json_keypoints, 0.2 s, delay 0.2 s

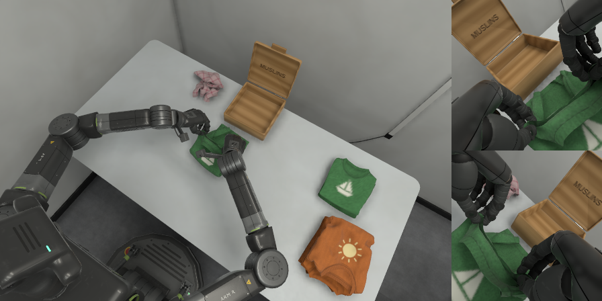R 625 -81 105, 3 16 -99, 94 34 8, 0, tips 17 45 121, 22 58 125, 4 54 124, -12 51 122, -27 53 109. L 642 43 104, 2 -16 -99, -94 34 -7, 0, tips 17 -45 122, 22 -58 126, 5 -57 126, -13 -51 122, -28 -52 110. Base. Camera 264 -312 1072, 34 22 -91, 53 -85 -1
{"right": {"points": [621.6, -99.6, 223.3, 616.0, -84.1, 104.0, 634.8, -77.4, 105.7], "thumb": [16.5, 45.3, 121.4], "index": [21.6, 58.0, 125.4], "middle": [4.1, 54.2, 124.0], "ring": [-12.1, 50.5, 121.6], "little": [-27.4, 52.7, 109.3]}, "left": {"points": [639.3, 61.7, 222.3, 632.4, 46.3, 103.0, 651.1, 39.5, 104.5], "thumb": [16.6, -44.7, 122.0], "index": [21.7, -57.8, 125.8], "middle": [4.5, -57.1, 125.8], "ring": [-12.8, -50.6, 121.6], "little": [-27.6, -52.2, 109.5]}, "base": [0.0, 0.0, 0.000]}

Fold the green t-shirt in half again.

{"right": {"points": [608.5, -98.2, 272.1, 602.5, -82.9, 152.8, 621.3, -76.1, 154.4], "thumb": [18.7, 68.0, 109.5], "index": [19.9, 39.9, 117.7], "middle": [4.5, 48.0, 121.3], "little": [-27.4, 53.1, 109.3]}, "left": {"points": [628.5, 63.0, 269.6, 621.2, 47.7, 150.4, 639.9, 40.8, 151.8], "thumb": [19.4, -68.5, 109.8], "index": [19.9, -39.3, 118.0], "middle": [4.7, -47.7, 121.2], "ring": [-12.8, -50.5, 121.6]}}
